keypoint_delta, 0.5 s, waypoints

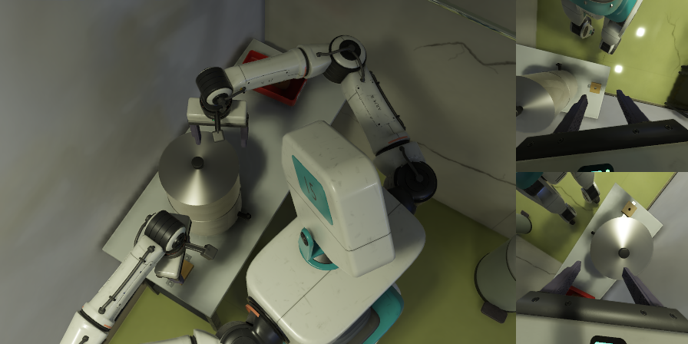R -99 1311 620, -1 100 0, -100 -1 6, 100. L -183 1334 321, 0 100 0, -16 0 -99, 70. Base. Camera 1696, -1 93 38, 100 1 0

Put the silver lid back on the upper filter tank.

R581483541531499498475502501 L500500500500500500500500500 B500500500
